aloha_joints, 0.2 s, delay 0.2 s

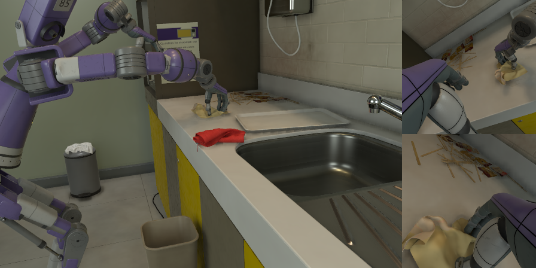R joints -51 143 71 58 110 -42 2, 715 -214 895, -2 15 -99, 96 29 2, 40, tips 14 17 124, 21 73 125, 4 72 124, -12 67 122. L joints 148 9 -81 94 -101 97 -97, 496 -81 1113, 0 0 -100, -100 0 0, 96, tips 15 12 123, 21 -106 124, 4 -106 125, -13 -107 122. Torso joints 340. Camera 48 -1447 1192, 42 87 -27, 89 -45 -6
[2.589, 0.162, -1.422, 1.637, -1.756, 1.699, -1.692, 1.00, 0.015, 0.012, 0.123, 0.021, -0.106, 0.124, 0.004, -0.106, 0.125, -0.013, -0.107, 0.122, -0.888, 2.499, 1.242, 1.020, 1.924, -0.729, 0.029, 0.42, 0.014, 0.017, 0.124, 0.021, 0.073, 0.125, 0.004, 0.072, 0.124, -0.012, 0.067, 0.122, 0.340]

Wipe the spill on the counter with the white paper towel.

[2.590, 0.162, -1.421, 1.635, -1.755, 1.699, -1.694, 1.00, 0.015, 0.012, 0.123, 0.021, -0.106, 0.124, 0.004, -0.106, 0.125, -0.013, -0.107, 0.122, -0.890, 2.558, 1.244, 1.038, 1.856, -0.709, 0.140, 0.42, 0.015, 0.017, 0.124, 0.021, 0.073, 0.125, 0.004, 0.073, 0.125, -0.012, 0.067, 0.122, 0.339]
